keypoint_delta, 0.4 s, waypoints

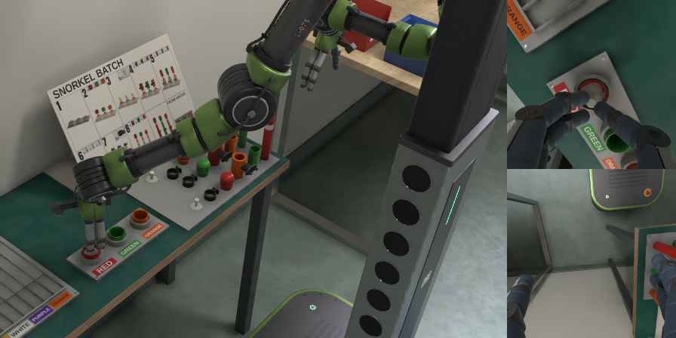R 296 1012 1736, 0 100 0, -60 0 -80, 126, tips 0 -75 146, 12 74 147, -12 74 147. L -237 1167 1179, 2 100 -5, -34 6 94, 4, tips 0 11 145, 12 -11 146, -12 -9 145. Base. Camera 1984, 6 62 79, 99 -10 0

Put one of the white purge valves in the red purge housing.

R500500500i500500500m500500500 L500507500501499496498500504t500497499i500505498m500500500 B500500500
